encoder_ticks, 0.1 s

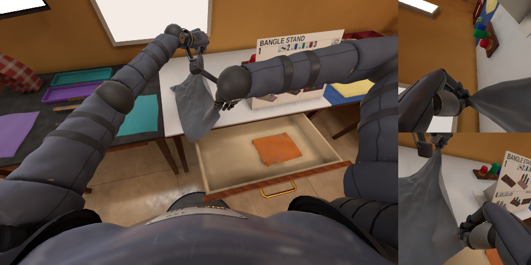R joints 103 35 -101 129 59 -93 130, 472 -94 928, 12 20 -97, 86 -52 0, 0, tips 15 44 124, 22 52 126, 5 49 126, -13 47 121, -28 49 109. L joints 78 0 -60 39 65 -35 -44, 812 -47 953, 62 -1 -78, -36 88 -30, 0, tips 14 -47 123, 22 -52 126, 4 -45 125, -13 -47 122, -28 -49 109. Torso joints 604. Base. Head -3 58. Camera 119 -4 1301, 53 -3 -85, -5 -100 0
3220,2444,896,3514,2721,992,3531,0,15,44,124,22,52,126,5,49,126,-13,47,121,-28,49,109,2936,2048,1370,2487,2787,1651,1542,0,14,-47,123,22,-52,126,4,-45,125,-13,-47,122,-28,-49,109,604,0,0,2048,2013,2707

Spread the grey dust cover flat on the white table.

3222,2444,898,3509,2731,988,3526,0,21,84,99,18,26,113,5,35,118,-13,47,121,-28,50,109,2941,2043,1369,2482,2781,1651,1551,0,22,-84,99,19,-27,113,5,-34,118,-13,-48,122,-28,-49,109,604,0,0,2048,2013,2707
